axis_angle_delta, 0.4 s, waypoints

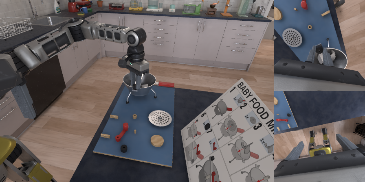R 332 -80 1222, 0 0 -100, 0 -100 0, 110. L 460 397 1043, 0 0 -100, -78 63 0, 23. Base. Camera 574 -219 1438, -14 81 -57, 98 18 2

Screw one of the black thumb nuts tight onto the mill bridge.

right position: 0.0 0.0 0.0
left position: 0.0 0.0 0.0; rotation: 0.00 0.00 -1.00 51.7; gripper: 0.0
base: 0.0 0.0 0.0
